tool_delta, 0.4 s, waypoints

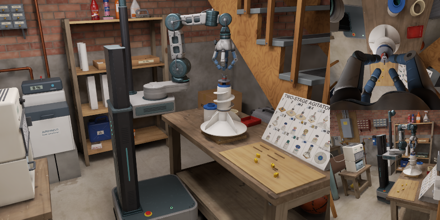R 332 290 1632, 0 100 1, 93 0 -36, 37, tips 0 -28 156, 29 0 156, 0 28 156, -28 0 156. Base. Camera 712, -1 31 95, 100 5 0

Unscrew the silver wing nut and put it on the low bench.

R497500505500499502505t500498501i502500502m500503502r498500502 B500500500
